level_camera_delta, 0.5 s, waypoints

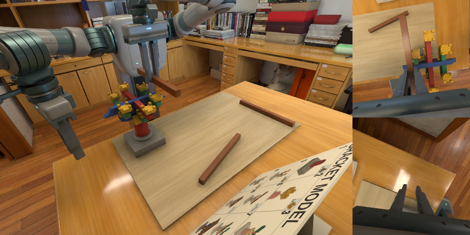R -297 317 335, 0 100 0, -76 0 65, 30. L -96 209 565, 0 100 0, -83 0 -56, 17. Base. Camera 1223, -4 56 83, 100 7 0

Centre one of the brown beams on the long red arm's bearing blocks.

R500500500500501500500 L422510477499499500492 B500500500
